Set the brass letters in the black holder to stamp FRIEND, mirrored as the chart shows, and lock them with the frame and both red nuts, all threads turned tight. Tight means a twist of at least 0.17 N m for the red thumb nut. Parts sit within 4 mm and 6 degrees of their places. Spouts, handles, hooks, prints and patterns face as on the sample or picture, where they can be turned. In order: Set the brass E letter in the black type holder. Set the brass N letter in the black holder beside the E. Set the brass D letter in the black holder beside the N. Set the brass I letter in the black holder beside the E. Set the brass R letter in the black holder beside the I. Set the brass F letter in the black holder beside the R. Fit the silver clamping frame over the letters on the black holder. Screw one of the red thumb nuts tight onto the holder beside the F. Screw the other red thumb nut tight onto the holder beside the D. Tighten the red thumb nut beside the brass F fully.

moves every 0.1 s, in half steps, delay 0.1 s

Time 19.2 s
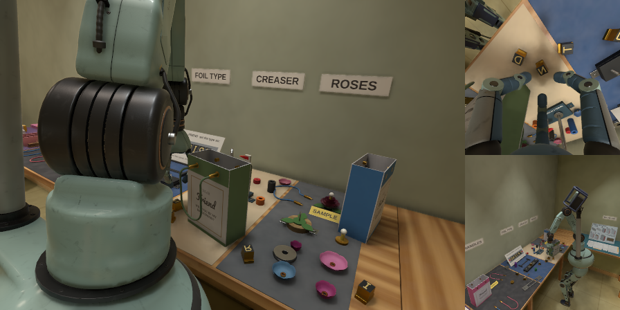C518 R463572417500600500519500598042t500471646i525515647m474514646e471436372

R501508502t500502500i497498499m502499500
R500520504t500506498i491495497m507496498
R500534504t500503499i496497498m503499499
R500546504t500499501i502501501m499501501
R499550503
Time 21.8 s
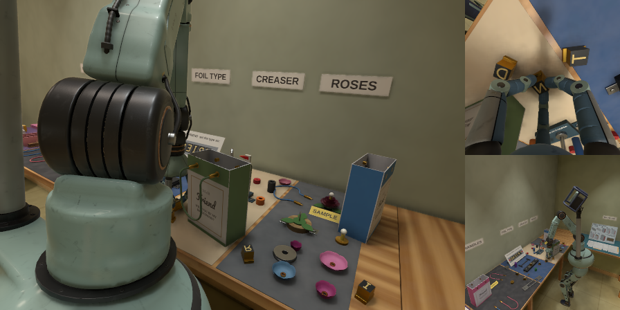C518 R463590418500600500520500598018t500480646i511506643m485511646e470447387

hold
R499488498m508490495
R500474500
R499450503
R494430507502500499500
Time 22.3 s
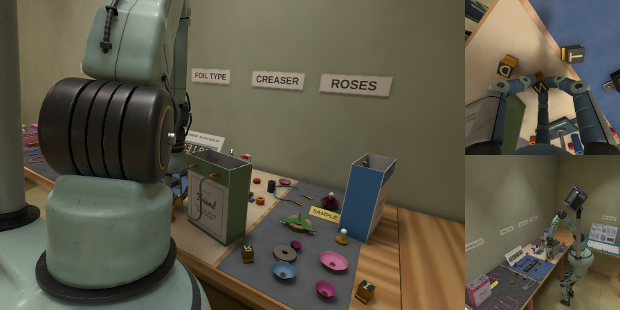C518 R463586418500600500520500598019t500480646i511506644m484511646e470445384

R481422523513498501500t500509496i495498498m509489494
R468424542525498503500t500511496i493497497m511488493
R453442559530496505500t500512495i492496496m512487492
R446466573533496506500
R441484581526496504500t500512494
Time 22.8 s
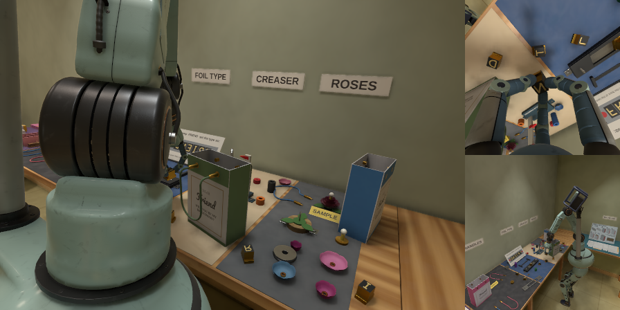C518 R453567431497597522517479596018t500480646i510506643m483510646e468435370

R438494585518496506500
R438500585513494505500
R440502584510494504500
R438500585506496504500
R438500585503496501500
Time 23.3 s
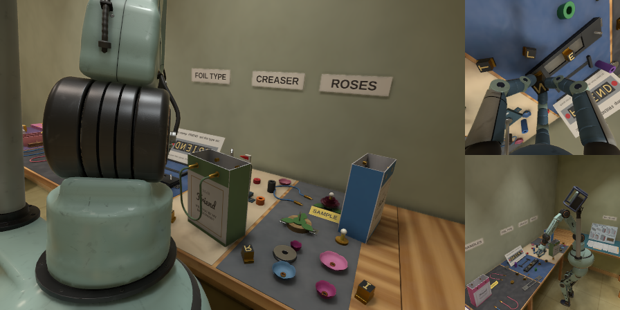C518 R437567452493594532514469594018t500480646i510506643m483510646e462440378

R439504586493494499500
R441510586481494495500i494497497m512486492
R447518576468496492500
R454528567459498489500
R466540549463498489500
